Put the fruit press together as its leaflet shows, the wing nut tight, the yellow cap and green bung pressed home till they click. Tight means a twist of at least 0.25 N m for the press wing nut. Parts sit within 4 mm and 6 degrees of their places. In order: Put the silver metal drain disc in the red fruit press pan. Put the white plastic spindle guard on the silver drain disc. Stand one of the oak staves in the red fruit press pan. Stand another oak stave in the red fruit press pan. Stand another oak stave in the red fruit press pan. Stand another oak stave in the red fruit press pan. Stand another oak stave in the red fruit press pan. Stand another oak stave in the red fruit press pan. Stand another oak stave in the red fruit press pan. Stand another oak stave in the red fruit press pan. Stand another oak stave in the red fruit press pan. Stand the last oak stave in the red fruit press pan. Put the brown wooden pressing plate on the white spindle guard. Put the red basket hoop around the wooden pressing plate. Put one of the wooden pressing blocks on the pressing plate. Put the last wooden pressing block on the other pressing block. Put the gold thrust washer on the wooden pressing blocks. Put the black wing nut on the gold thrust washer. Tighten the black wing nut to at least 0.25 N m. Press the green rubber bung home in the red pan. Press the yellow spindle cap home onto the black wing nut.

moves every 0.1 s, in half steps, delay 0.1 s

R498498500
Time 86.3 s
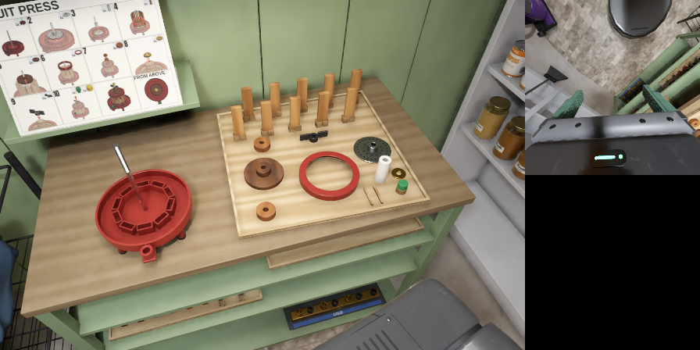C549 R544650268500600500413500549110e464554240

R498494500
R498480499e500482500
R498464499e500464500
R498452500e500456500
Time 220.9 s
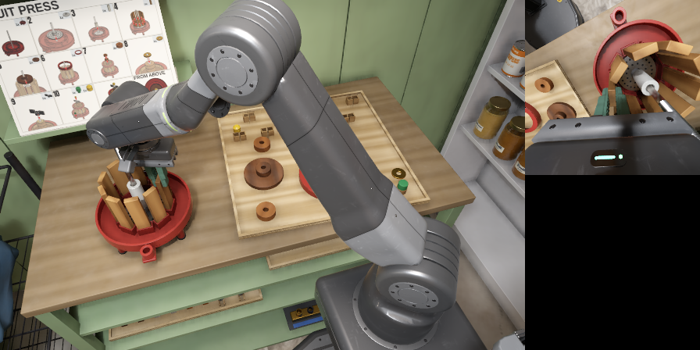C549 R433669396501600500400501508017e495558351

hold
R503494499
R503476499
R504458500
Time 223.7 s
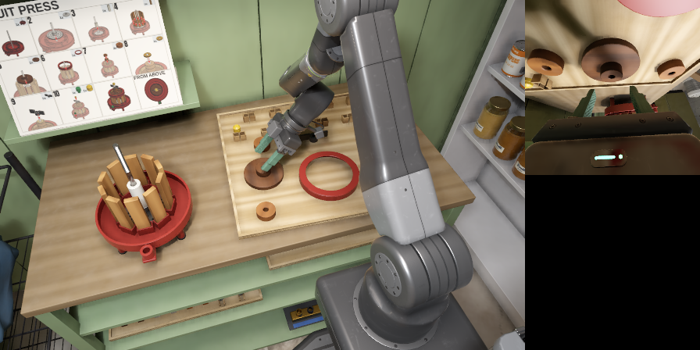C549 R492691432438577484524500403062e534564394

hold
hold
R501500498
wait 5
R499498497
hold
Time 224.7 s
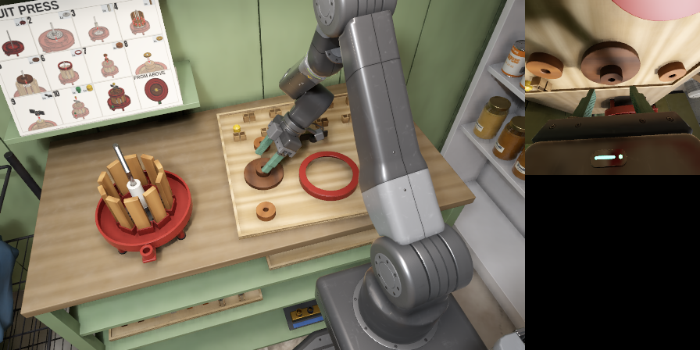C549 R492692432438577484524500403062e534564395

hold
R501502498
R500518500
R500532500
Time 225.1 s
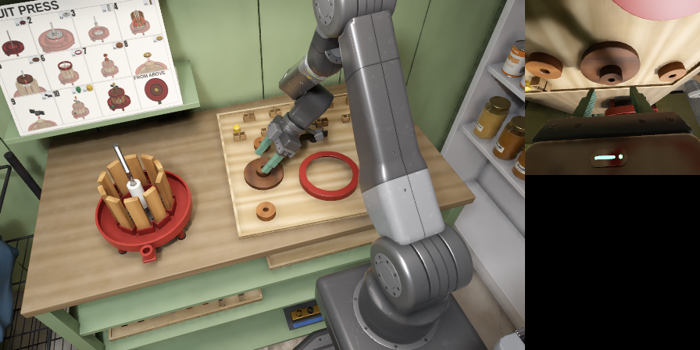C549 R492693432438577485524500403062e534565395

R501538498
R501532498
R501518498
hold
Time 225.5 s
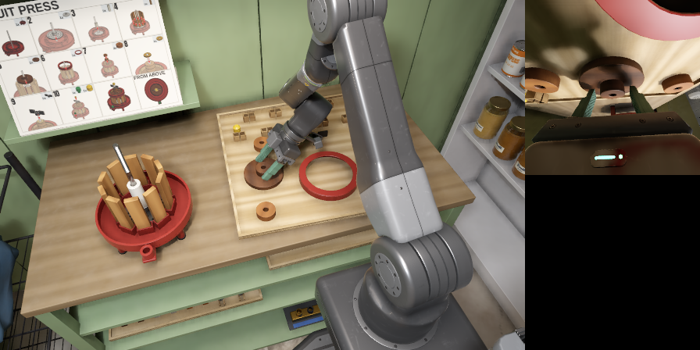C549 R492700432438577484524500403062e532570400

hold
R499500497500500500460
R499500497500500500460
R501498498500500500460
hold
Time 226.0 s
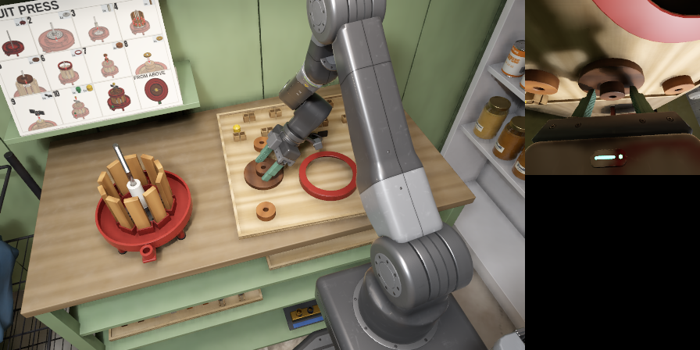C549 R492701432438577484524500403062e532570400

R501498498500500500460
R501500498500500500490
R499496497502500501490
R498476496500500500490
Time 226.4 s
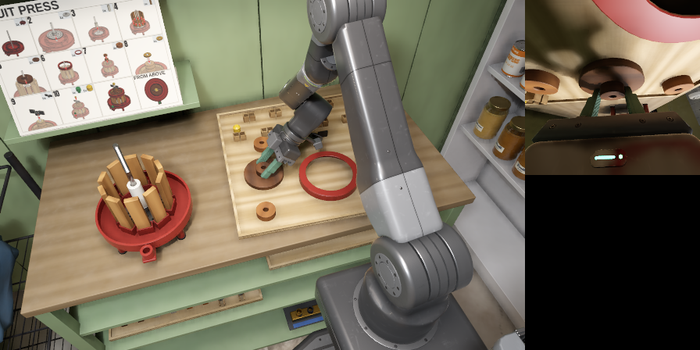C549 R492701432438577484524500403043e532570400

R491452495
R475426488500498500500
R458408477502496501500
R441402470502494501500
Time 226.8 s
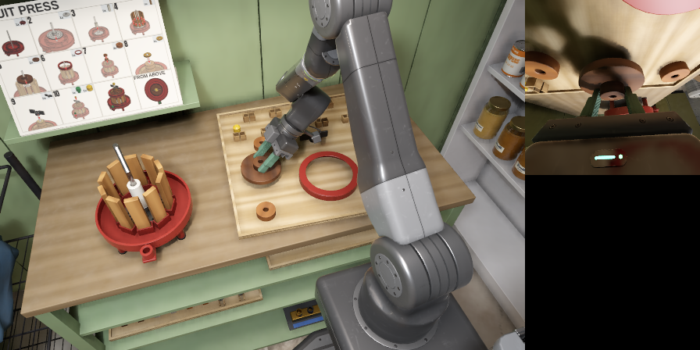C549 R489691431438577484524500403043e532564394

R431404467500494500500
R427406466499494502500
R425408465499494502500
R425410463500494500500
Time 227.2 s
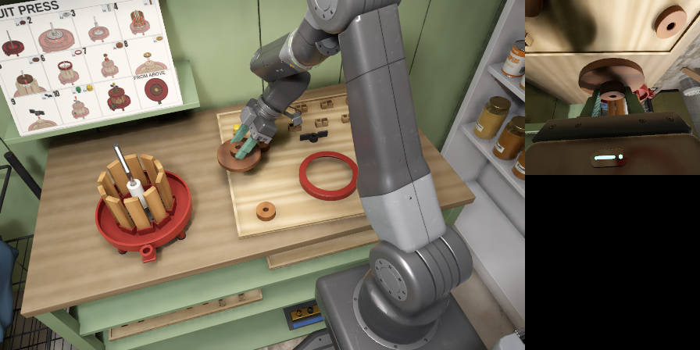C549 R475670424439577482528500404043e529552377

R423412462500492500500
R421414461499492502500
R420414462499494502500
R420416462499494502500
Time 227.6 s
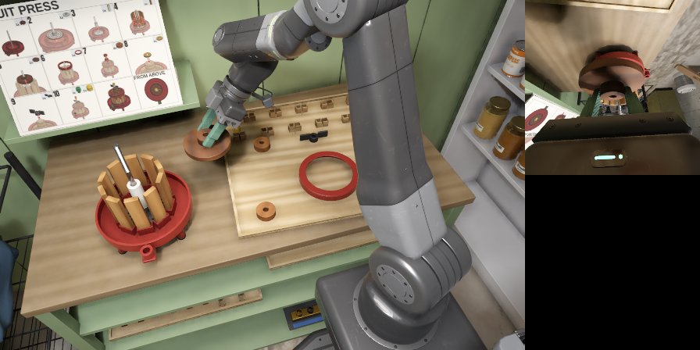C549 R457651416440577478534500406043e527547364

R419416460501494503500
R415420459502494501500
R413426458500494500500
R413440458499496502500
